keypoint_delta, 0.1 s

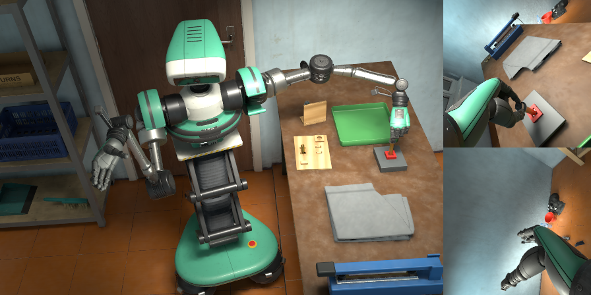R -427 1009 1064, 47 -17 -87, -78 39 -50, 96, tips 15 -12 123, 21 106 124, 4 106 125, -13 107 122, -28 104 102. L 569 1439 1585, 1 100 0, 21 0 98, 6, tips 15 -32 124, 16 -61 125, 7 -45 62, -10 -42 56, -22 -42 51. Base. Camera 1574, -7 67 74, 100 10 0

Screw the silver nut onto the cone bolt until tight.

R500500500t500500500 L501502501497499495501499504t500501500i500499500m500501500r500500500l501501501 B500500500
